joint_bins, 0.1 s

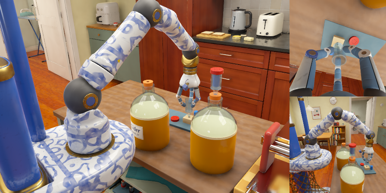R joints 1 46 10 86 -9 50 -78, 588 51 929, -1 0 -100, 0 100 0, 28, tips 0 -19 146, 20 12 146, -21 13 146. Torso joints 593. Base. Camera -231 -695 1467, 55 73 -41, 78 -62 -6

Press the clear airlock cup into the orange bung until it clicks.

129 121 129 128 129 135 127 24 128 128 128 128 128 128 128 128 128 128 128 128 128
